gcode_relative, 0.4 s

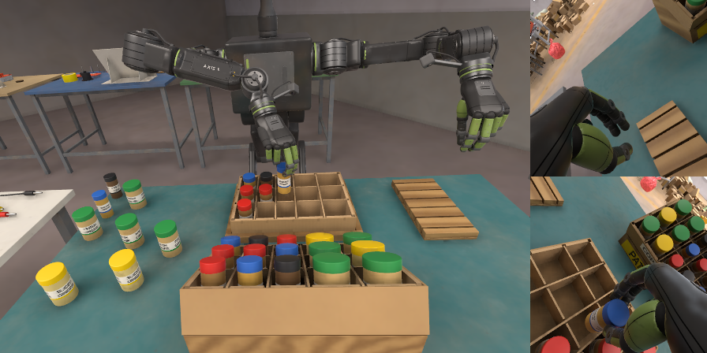R 455 39 944, -1 -1 -100, 87 49 -1, 29, tips 15 25 124, 24 69 125, 6 69 125, -10 42 56, -21 42 51. L 481 457 1005, 0 -1 -100, -100 1 0, 15, tips 15 -32 124, 24 -62 126, 7 -62 125, -10 -41 66, -21 -39 59. Base. Camera 1116 47 1317, -85 -7 -51, -4 100 -7

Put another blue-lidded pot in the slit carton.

T1 G91 G1 X-0.7 Y0.3 Z-6.5 A0.2 B0.0 C0.0 S14.8
T2 G91 G1 X0.0 Y0.0 Z0.0 A0.0 B0.0 C0.0 S14.8
